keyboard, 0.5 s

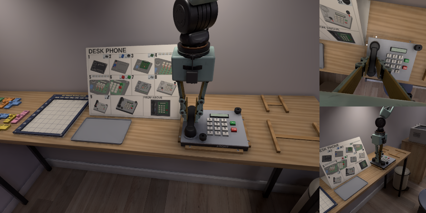R 68 445 513, -3 100 1, 98 3 -18, 25. Camera 520, -6 61 79, 99 11 0

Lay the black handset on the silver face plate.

> f4 z13
